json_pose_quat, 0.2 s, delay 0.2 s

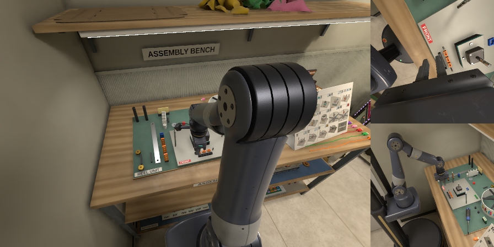R 408 -21 116, 1 -1 -100, 99 -14 1, 19. Base. Camera 20 133 688, 70 -18 -70, -25 -97 0
{"arm": {"position": [0.408, -0.021, 0.116], "rotation": [0.005, 0.754, 0.657, 0.001], "gripper": 0.019}, "base": [0.000, 0.000, 0.000]}

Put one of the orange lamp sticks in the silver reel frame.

{"arm": {"position": [0.437, 0.090, 0.119], "rotation": [0.000, 0.715, 0.699, 0.003]}}
